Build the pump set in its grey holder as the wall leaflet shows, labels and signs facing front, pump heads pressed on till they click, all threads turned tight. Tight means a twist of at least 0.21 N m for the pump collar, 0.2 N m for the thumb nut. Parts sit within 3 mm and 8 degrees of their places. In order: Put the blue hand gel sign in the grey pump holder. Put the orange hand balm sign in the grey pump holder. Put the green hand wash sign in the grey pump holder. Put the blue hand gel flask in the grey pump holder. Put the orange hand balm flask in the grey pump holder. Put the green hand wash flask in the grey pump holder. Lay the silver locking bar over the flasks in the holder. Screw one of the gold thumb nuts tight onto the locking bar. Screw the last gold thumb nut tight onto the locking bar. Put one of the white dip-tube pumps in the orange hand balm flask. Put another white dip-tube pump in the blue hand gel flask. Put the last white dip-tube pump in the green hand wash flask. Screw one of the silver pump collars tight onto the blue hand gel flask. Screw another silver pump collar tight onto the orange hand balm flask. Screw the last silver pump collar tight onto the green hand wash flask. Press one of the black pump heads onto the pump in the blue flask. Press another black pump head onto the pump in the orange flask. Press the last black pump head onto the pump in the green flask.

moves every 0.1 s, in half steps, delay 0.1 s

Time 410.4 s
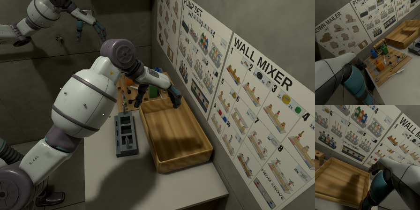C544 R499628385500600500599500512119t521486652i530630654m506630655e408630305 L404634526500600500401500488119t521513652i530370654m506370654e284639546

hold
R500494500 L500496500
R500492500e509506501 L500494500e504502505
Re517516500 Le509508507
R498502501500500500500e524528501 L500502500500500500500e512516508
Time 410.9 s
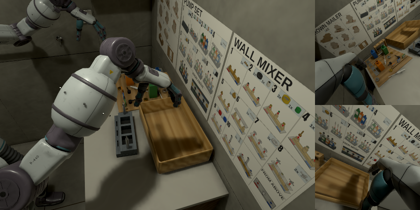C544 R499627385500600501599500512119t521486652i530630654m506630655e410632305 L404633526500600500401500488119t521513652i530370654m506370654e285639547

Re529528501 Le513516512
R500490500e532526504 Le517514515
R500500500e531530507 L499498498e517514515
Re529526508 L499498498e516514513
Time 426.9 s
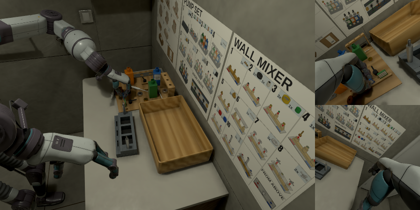C544 R452626315501600501599499512119t521486652i530630654m506630654e366636237 L452692473501600500403501474000t521452653i534432654m508433655e343617547

L499426498
L499408498e499464507
L500398494e504458505
L503398480e514462498
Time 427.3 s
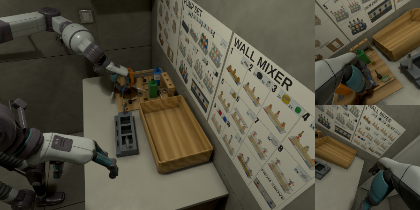C544 R452626315501600501599499512119t521486652i530630654m506630654e366637237 L452676472501600500403501474000t521452653i534432654m508433655e343611548

L503408458e532474487
L504436429500502500500e552484475
L505464405501504502500e568494466
L504488393501504502500e579502455
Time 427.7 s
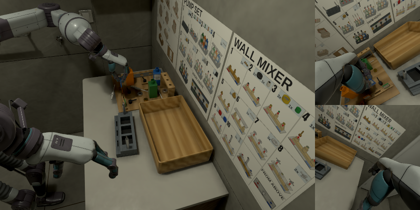C544 R452626315501600501599499512119t521486652i530630654m506630654e366636237 L452660462501600500403501475000t521452653i534432654m508433654e352607544

L505498390501504502500e581506450
L503504391500504500500e580508446
L504502393500504500500e580508442
L504500393500504500500e578508436
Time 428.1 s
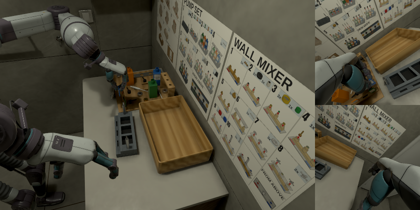C544 R452626315501600501599499512119t521486652i530630654m506630654e366636237 L453659442501600500403501477000t521452653i534432654m508433654e364608536

L504500393500504500500e576508431
L503500391e574508427
L503504391500504500500e573508423
L503504391i497511496e569506420
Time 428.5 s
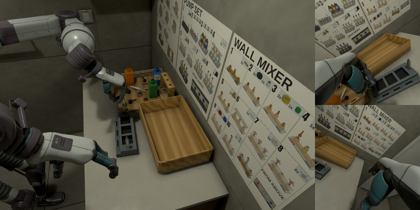C544 R452626315501600501599499512119t521486652i530630654m506630654e366636237 L454659417501600500402501480000t521452653i534432654m508433654e384610518

L505504395500504500500e564506418
L503516402e554512420
L502530413499504498500e544520428
L502542435e528526448
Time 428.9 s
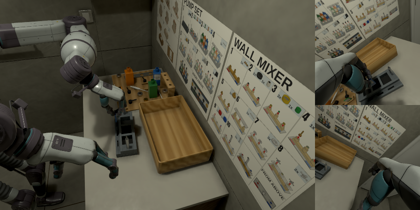C544 R452626315501600501599499512119t521486652i530630654m506630654e366636237 L454662396500600500402500482000t521452653i533432654m508433654e396612502

L501554459e517532463
L502560478e506532478
L499568492500500500500
L499566496
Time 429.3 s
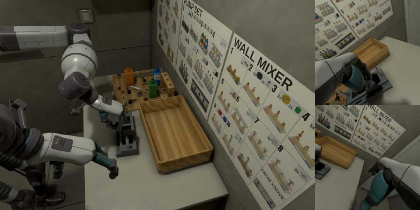C544 R452626315501600501599499512119t521486652i530630654m506630654e366636237 L455673388501600500401501483000t521452653i533432654m508433654e398619497

L499564498
L500552500e495524498
L501538502
L501518502
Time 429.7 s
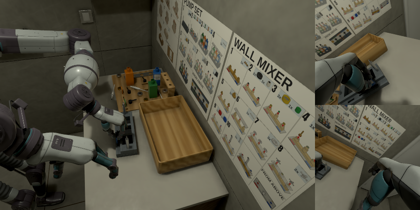C544 R452626315501600501599499512119t521486652i530630654m506630654e366636237 L455685387501600500401501483000t521452653i533432654m508433654e397624496

hold
hold
hold
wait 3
L500502500499502498500
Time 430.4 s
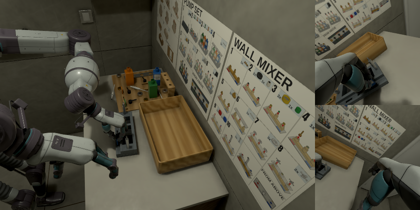C544 R452626315501600501599499512119t521486652i530630654m506630654e366636237 L455686388501600500401501483000t521452653i533432654m508433654e397625496

L497504499500504496500
L497508499500504494500
L498510501500504496500
L501512502501502497500
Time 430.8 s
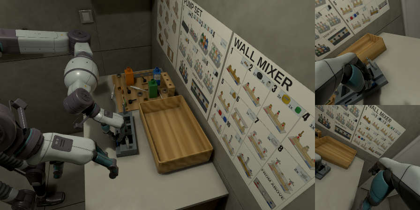C544 R452626315501600501599499512119t521486652i530630654m506630654e366636237 L455688387504600500401504486000t521452653i533432654m508433654e396626497

L500510500
L500510500
L500500500
Lt502479492i498512495m500511495
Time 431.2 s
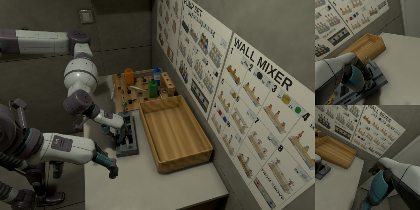C544 R452626315501600501599499512119t521486652i530630654m506630654e366636237 L455688387505600501401505486000t521452653i533432654m508434654e396627497

hold
hold
hold
hold
hold
